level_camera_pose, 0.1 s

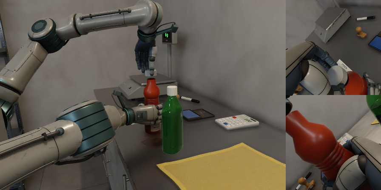R 38 274 841, 35 11 93, 94 0 -35, 33, tips 16 21 120, 21 73 122, 4 66 121, -12 70 119, -28 100 99. L 24 124 817, 0 100 0, 8 0 -100, 37, tips 15 -20 122, 21 -72 123, 4 -71 122, -12 -64 119, -27 -67 108. Camera 374, -1 26 97, 100 5 0
R510569460535511593594500465033t500500500i500500500m500500500r500500500l500500500 L506531454500600500508500400037t500500500i500500500m500500500r500500500l500500500

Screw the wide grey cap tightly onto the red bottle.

R510569460535511593594500465018t500522495i500489498m500493498r500493499l499499501 L506532454500600500508500400021t501490498i500506500m500504499r500499500l500499500
